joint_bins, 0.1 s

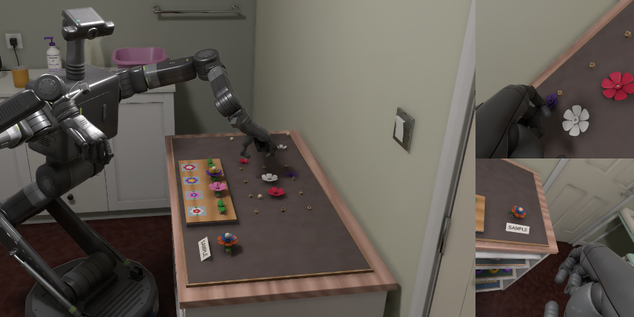R joints 136 81 -91 123 -89 90 -138, 400 -342 260, 0 0 -100, 100 0 0, 14, tips 17 27 106, 18 67 108, 6 43 74, -10 40 66, -21 39 60. L joints 114 35 -109 90 -115 79 -91, 617 217 95, 0 2 -100, -86 -51 -1, 34, tips 15 -13 109, 15 -80 110, 6 -43 74, -10 -40 66, -22 -39 60. Torso joints 202. Base. Camera 1296 -1310 893, -40 81 -43, 89 45 2

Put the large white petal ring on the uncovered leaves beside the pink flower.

128 128 128 128 128 128 128 36 128 128 128 128 128 128 128 128 128 128 128 128 128 128 128 122 126 128 121 126 120 123 89 128 128 128 128 128 128 128 128 128 128 128 128 128 128 128 128 128 128 128
